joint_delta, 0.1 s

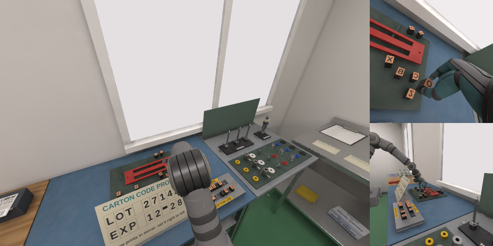R joints -13 26 -28 109 18 20 4, 521 -86 108, -10 12 -99, 88 -44 -15, 8, tips 13 24 104, 13 53 105, 5 37 53. Torso joints 586. Base. Head -26 31. Camera 21 119 742, 77 -38 -52, -45 -90 0

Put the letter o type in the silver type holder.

R863444719538670525064492t501515496i502486495m500501500 B500500500
